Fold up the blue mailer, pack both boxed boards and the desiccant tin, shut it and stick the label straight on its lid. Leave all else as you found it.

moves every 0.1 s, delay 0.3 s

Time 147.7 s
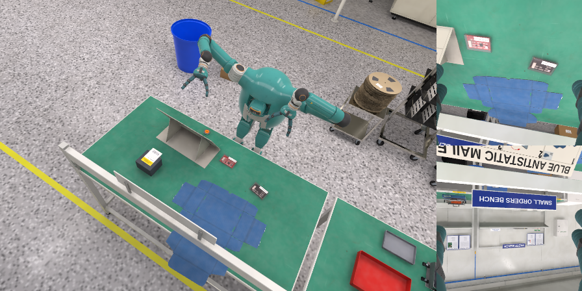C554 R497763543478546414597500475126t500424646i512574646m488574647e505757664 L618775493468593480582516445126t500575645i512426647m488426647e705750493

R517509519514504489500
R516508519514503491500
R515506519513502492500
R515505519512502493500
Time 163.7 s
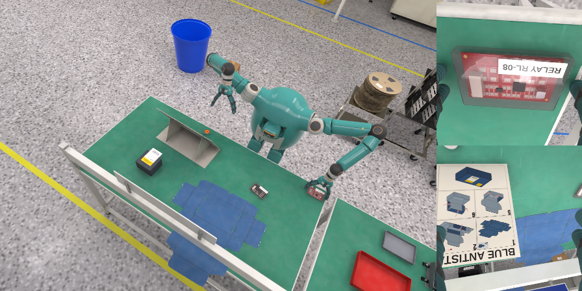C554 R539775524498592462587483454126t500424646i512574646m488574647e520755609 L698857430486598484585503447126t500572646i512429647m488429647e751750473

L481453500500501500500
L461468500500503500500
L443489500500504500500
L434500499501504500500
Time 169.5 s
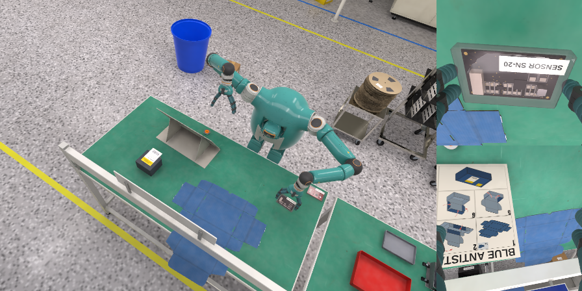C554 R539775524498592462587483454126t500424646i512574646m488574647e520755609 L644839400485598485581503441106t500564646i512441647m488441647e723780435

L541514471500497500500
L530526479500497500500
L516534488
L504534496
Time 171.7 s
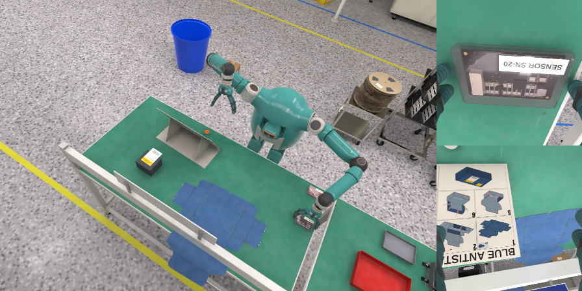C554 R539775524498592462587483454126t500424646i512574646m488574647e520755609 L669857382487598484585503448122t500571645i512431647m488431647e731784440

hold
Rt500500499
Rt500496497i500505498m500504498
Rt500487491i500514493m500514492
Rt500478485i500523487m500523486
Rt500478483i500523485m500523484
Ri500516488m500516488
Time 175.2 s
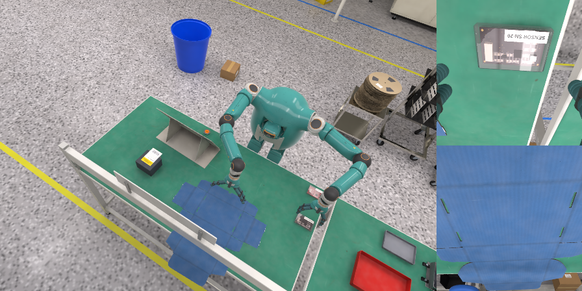C554 R549833407488595472589498454126t500398626i512603628m488601629e545780497 L669838381487598484585503447122t500571645i512431647m488431647e732776441

R499506500
R500520499
R500533499e500514499
R500537499499500500500 L500500500
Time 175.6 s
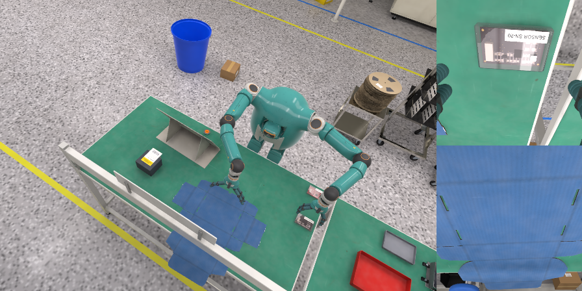C554 R549834407488595471589498454126t500398626i512603628m488601629e545780497 L669838381487598484585503447122t500571645i512431647m488431647e732776441

R500536499
R501535499
R500532500
R500521499
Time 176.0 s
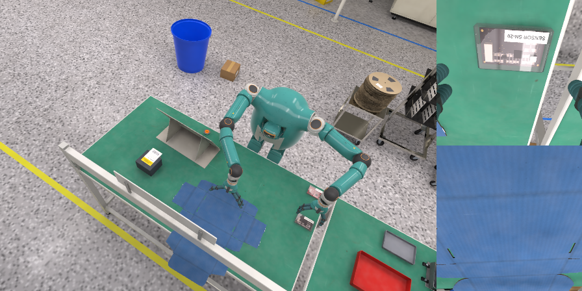C554 R549849406488595471589497454126t500398626i512603628m488601629e545788497 L669838381487598484585503447122t500571645i512431647m488431647e732776441

R500511499
R500509500
R500507501
hold
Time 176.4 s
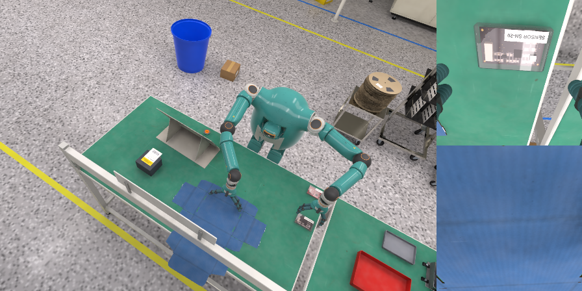C554 R549859406488595471589497454126t500398626i512603628m488601629e547793496 L669838381487598484585503447122t500571645i512431647m488431647e732776441

R499501500
hold
Ri500499501
R500501500
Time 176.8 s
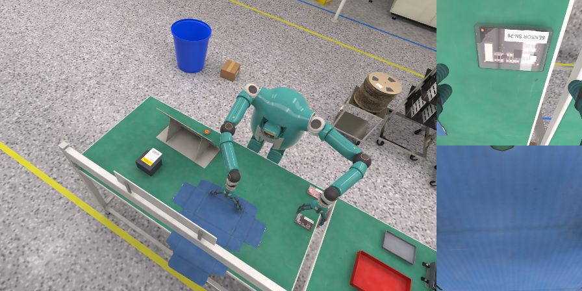C554 R549861406488595470589497454126t500398626i512603628m488601629e547794496 L669838381487598484585503447122t500571645i512431647m488431647e732776441

R500504500500500500500
R500505500
Ri500498502
R500504500i500497502
hold
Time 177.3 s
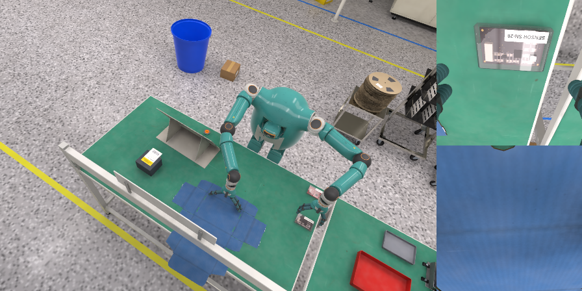C554 R549861406489595470589496454126t500397625i512604627m488601629e547795497 L669838382487598484585503447122t500571645i512431647m488431647e732776441

hold
R505505501
R517505504500501501500i500498502
R528506507500502501500
R534506508501502501500t500502501
R535506508501502501500
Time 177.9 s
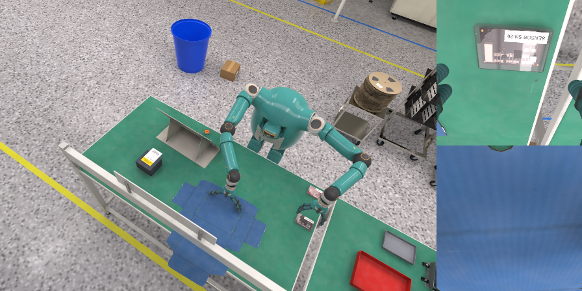C554 R550861406489595470589496454126t500397625i512602629m488601629e547795497 L669839382487598484585503447122t500571645i512431647m488431647e732776441

R535506508501502500500
R535506508501502500500i500496503
R536506509500502500500i500495503
R535506509500502500500i500495504
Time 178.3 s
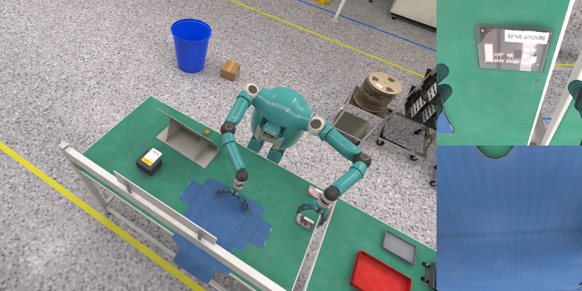C554 R563861409487595470587496451126t500398625i512604627m488601629e549795496 L669839382487598484585503447122t500571645i512431647m488431647e732776441

R534506512
R532507516501501501500
R527506522501502501500i500498501
R522506527501502501500
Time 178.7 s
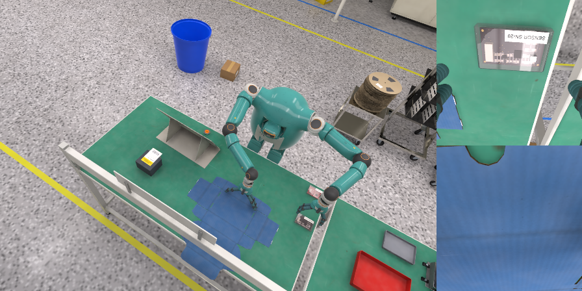C554 R577861412487595470585495448126t500398625i512601629m488601629e552795495 L669838382487598484585503447122t500571645i512431647m488431647e732776441

R518506529501502501500
R519506530501502500500
R518506530501502501500i500499500
R519506530
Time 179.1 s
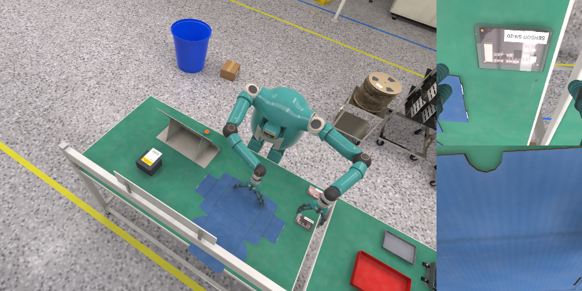C554 R588861421486595471583495445126t500398626i512601629m488601629e550795495 L669839382487598484585503447122t500571645i512431647m488431647e732776441

R519506530501502501500t500500501i500501499
R518506530
R518506530502502501500i500502499
R518506530
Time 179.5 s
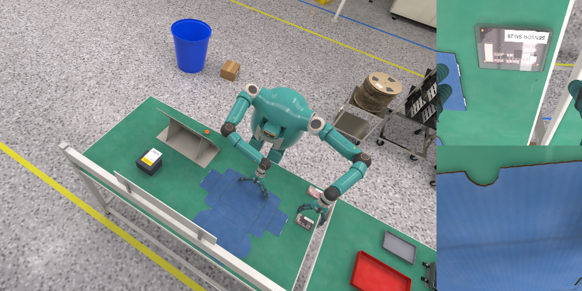C554 R596861433485595471582495443126t500398626i512600630m488601629e548796497 L669838382487598484585503447122t500571645i512431647m488431647e732776441

R519506530501502500500t500501501i500501500
R519505530501502500500
R519505530501502500500t500502501i500497502
R518505529500502500500i500496503
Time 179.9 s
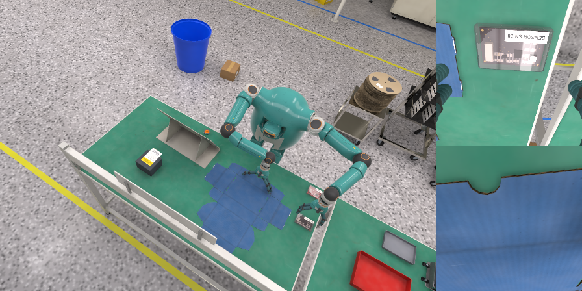C554 R603862445484595472580496440126t500397625i512604627m488601629e548798497 L669838381487598484585503447122t500571645i512431647m488431647e732776441

R518505529500503500500i500495504
R518505529t500502501i500495503
R518505530500502500500i500494504
R519506530500502500500
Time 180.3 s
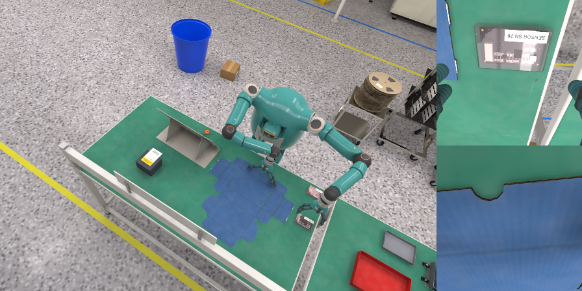C554 R611862457483595473578496438126t500397625i512605626m488601629e552800496 L669838381487598484585503447122t500571645i512431647m488431647e732776441

R518506530501502500500i500496503
R518506530501502500500
R518505530501502500500
R513505522501502500500e514501497
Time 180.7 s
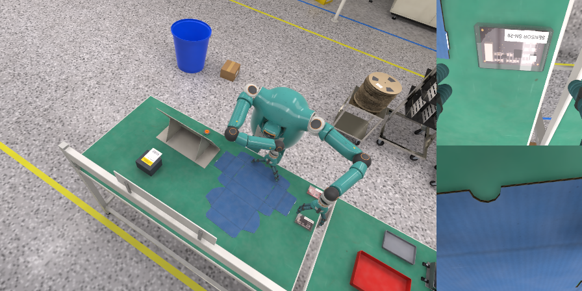C554 R619862468482595473576496435126t500398625i512602628m488601629e557803494 L669838382487598484585503447122t500571645i512431647m488431647e732776441

R507505512t500501501e509491495
R504505507
R503505506
Ri500495503
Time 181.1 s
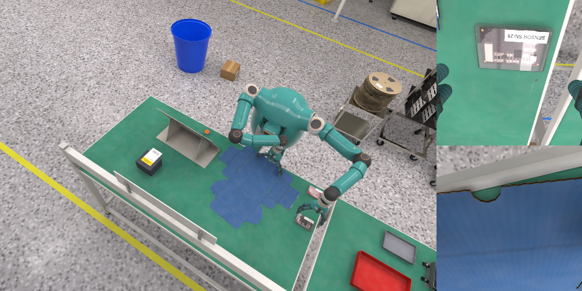C554 R625862478482595475574496433126t500398625i512603628m488601629e562803492 L669838382487598483585503447122t500571645i512431647m488431647e732776441

hold
hold
R502505504e504498499
R503505504500500501500e506490497
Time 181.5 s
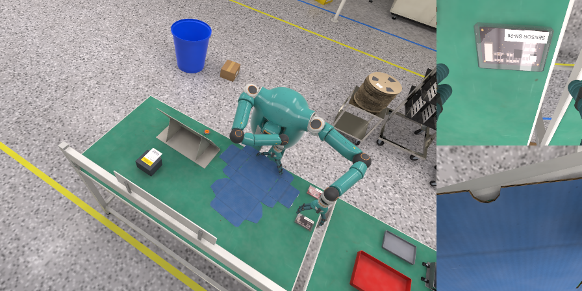C554 R626862479482595475574496433126t500398625i512602629m488601629e563802492 L669838381487598484585503447122t500571645i512431647m488431647e732776441

R506505506500501501500i500497502e510486495
R512505510e518484493
R517505512501501501500i500498501e523486492
R519505512501501501500t500502502i500499501e524491494
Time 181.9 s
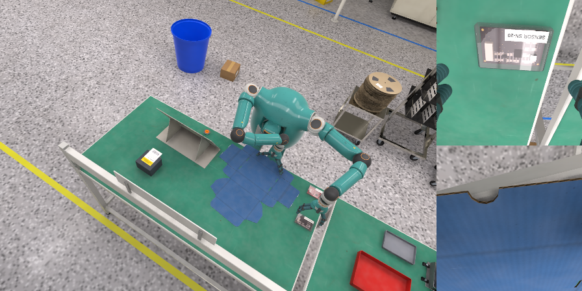C554 R627862480482595474573495432126t500398625i512601630m488601629e565798491 L669838381487598483585503447122t500571645i512431647m488431647e732776441

R513505509
Ri500499501
hold
hold
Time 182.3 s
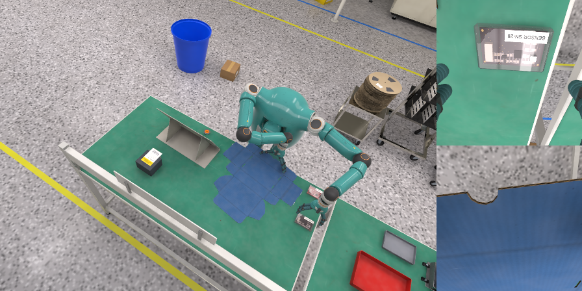C554 R634862484481595475572496431126t500398625i512602629m488601629e573794488 L669838382487598484585503447122t500571645i512431647m488431647e732776441

R501499501
R501492501
R500480501i500499501
R500468500t500499499i500501499e499477498
R500461499e501461498
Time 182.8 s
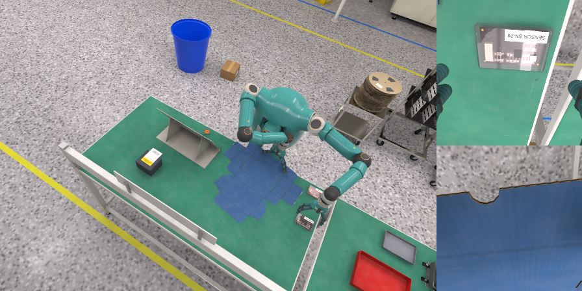C554 R634861485481595476572496431126t500399626i512601629m488601629e573793488 L669839381487598484585503447122t500571645i512431647m488431647e732776441

R500458500e500460499
R500457500e499459502
R500460500i500501499e500459504
R501475500500501500500e500473503
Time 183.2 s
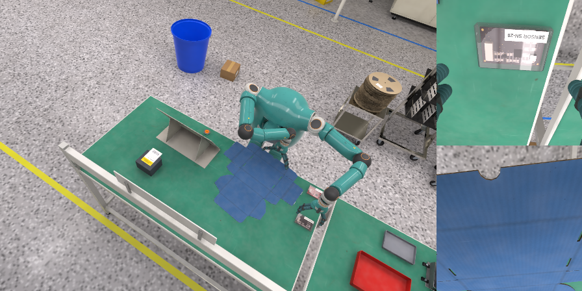C554 R634846484481595475572496431126t500398626i512601629m488601629e573779488 L669838381487598483585503447122t500571645i512431647m488431647e732776441

hold
R500500499
hold
R496499501
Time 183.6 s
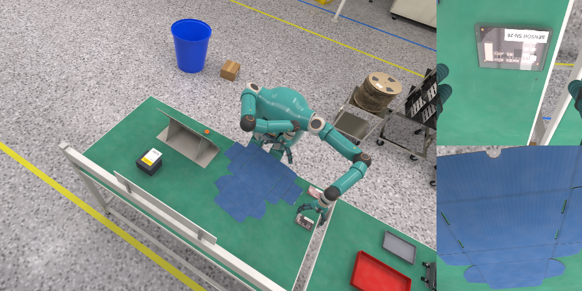C554 R635833485481595475572496431126t500398626i512601629m488602629e573768489 L669839382487598484585503447122t500571645i512431647m488431647e732776441

R477491503
R456483505
R448481506
R465488504
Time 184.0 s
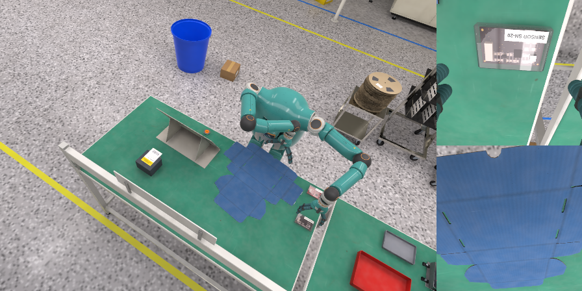C554 R633832485481595475572497431126t500398626i512601629m488602629e569767489 L669838381487598484585503447122t500571645i512431647m488431647e732776441

hold
R500500500
hold
hold
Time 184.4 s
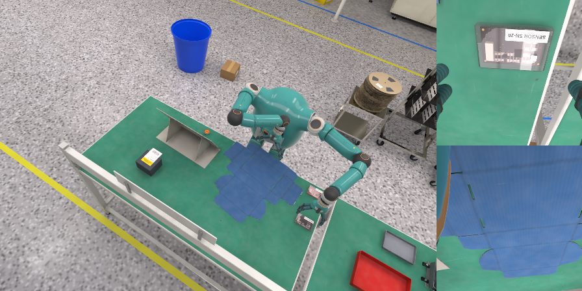C554 R615826487481595475572496431126t500398626i512601629m488602629e553764495 L668838382487598483585503447122t500571645i512431647m488431647e732776441

hold
B497503498
B491509494
B485517490
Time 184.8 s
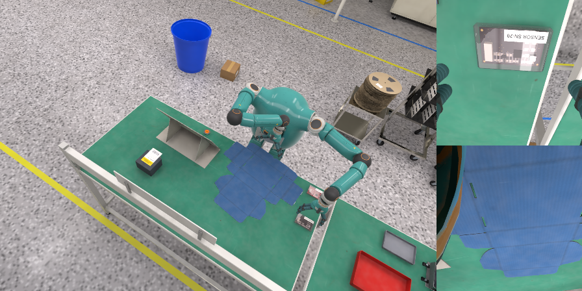C554 R616826487481595475572496431126t500398626i512601629m488602629e553764495 L669838381487598484585503447122t500571645i512431647m488431647e732776441

B480523486
B476528483
B474531481
B471533479
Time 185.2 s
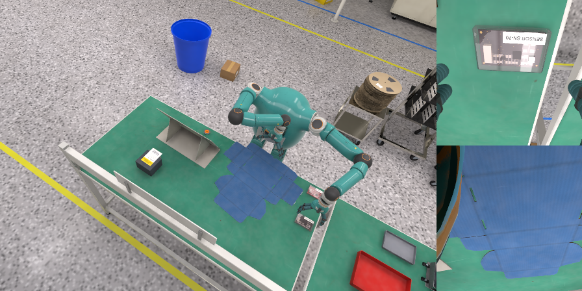C554 R621826489481595476570496429126t500398626i512601629m488602629e560764499 L671838382487598484584503446122t500571645i512431647m488431647e738776440

B470534478
B471534479
B473532481
B476528483
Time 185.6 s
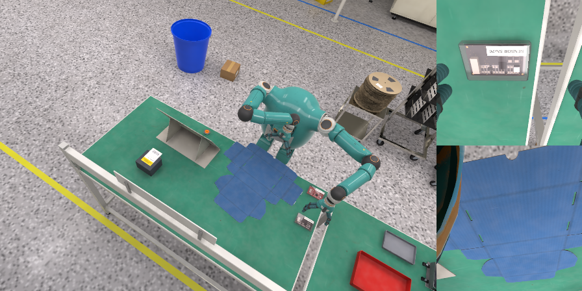C554 R635826493479595477566496425126t500398626i512601629m488602629e576764507 L679839383485598485580503441122t500571645i512431647m488431647e749776437

B480523485
B484518488
B490511493
B496505497
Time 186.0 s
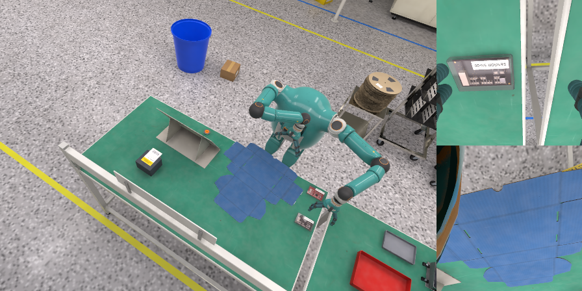C554 R650826496477595478562497421126t500398626i512601629m488602629e590764513 L688839384484598486577503436122t500571645i512431647m488431647e760776434

hold
hold
hold
hold
